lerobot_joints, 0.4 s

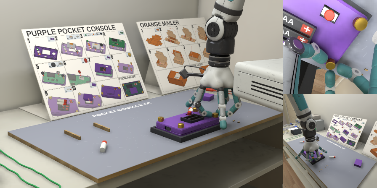R joints -17 21 141 0 18 116, 372 96 47, 0 0 -100, -15 -99 0, 23, tips 0 -20 133, 108 -35 134, 12 16 133, -11 16 132, -108 -35 134. Torso joints 709. Base. Camera -617 859 424, 86 -45 -25, -46 -89 2
{"j1.pos": -17.0, "j2.pos": 21.0, "j3.pos": 141.1, "j4.pos": -0.1, "j5.pos": 17.7, "j6.pos": 115.6, "grip.pos": 15, "thumb_x.pos": 0.0, "thumb_y.pos": -19.7, "thumb_z.pos": 132.8, "index_x.pos": 107.8, "index_y.pos": -35.0, "index_z.pos": 133.9, "middle_x.pos": 11.8, "middle_y.pos": 15.7, "middle_z.pos": 133.0, "ring_x.pos": -11.0, "ring_y.pos": 16.1, "ring_z.pos": 132.3, "little_x.pos": -107.9, "little_y.pos": -35.2, "little_z.pos": 133.6, "t1.pos": 709.0, "forward.pos": 0.0, "left.pos": 0.0, "turn_left.pos": 0.0}

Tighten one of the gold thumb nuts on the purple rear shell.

{"j1.pos": -16.7, "j2.pos": 16.4, "j3.pos": 140.9, "j4.pos": 1.0, "j5.pos": 22.8, "j6.pos": 99.1, "grip.pos": 15, "thumb_x.pos": 0.0, "thumb_y.pos": -19.9, "thumb_z.pos": 132.3, "index_x.pos": 112.6, "index_y.pos": -36.2, "index_z.pos": 129.2, "middle_x.pos": 12.1, "middle_y.pos": 15.8, "middle_z.pos": 132.9, "ring_x.pos": -10.8, "ring_y.pos": 16.0, "ring_z.pos": 132.3, "little_x.pos": -113.0, "little_y.pos": -37.0, "little_z.pos": 129.5, "t1.pos": 709.0, "forward.pos": 0.2, "left.pos": -0.1, "turn_left.pos": 0.0}
